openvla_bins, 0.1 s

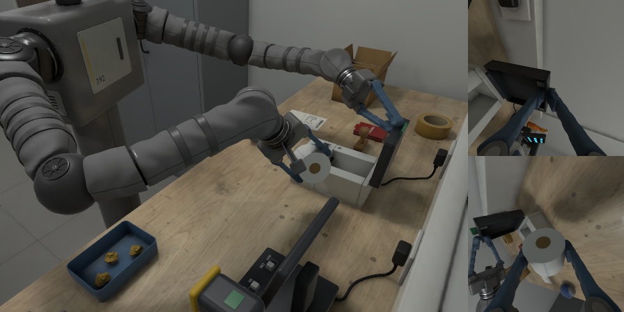R 180 16 782, 58 39 72, -69 70 17, 74. L 385 -74 792, 40 73 -56, 12 -64 -76, 4. Camera 617, -1 -82 -58

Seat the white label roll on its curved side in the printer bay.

138 125 134 135 133 140 123 128 128 128 128 128 128 1
